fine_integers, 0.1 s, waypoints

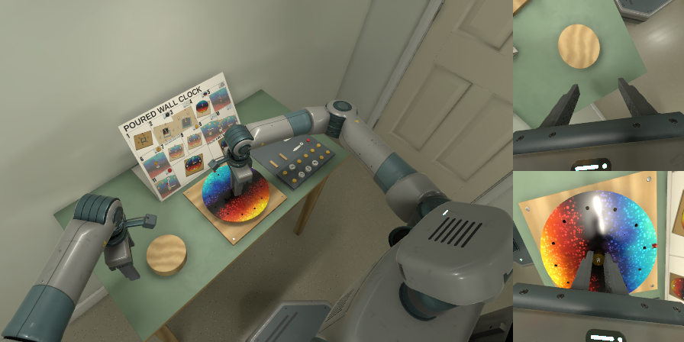R 601 -116 42, 0 1 -100, 93 -38 0, 22. L 586 286 155, 0 0 -100, -90 44 0, 80. Base. Camera 198 318 980, 35 -47 -81, -73 -68 8
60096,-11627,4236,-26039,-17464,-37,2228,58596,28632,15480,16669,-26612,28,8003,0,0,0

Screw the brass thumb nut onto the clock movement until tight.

60069,-11624,4253,-30856,-6014,83,1029,58617,28549,15500,16695,-26563,-50,8003,-46,-5,-4
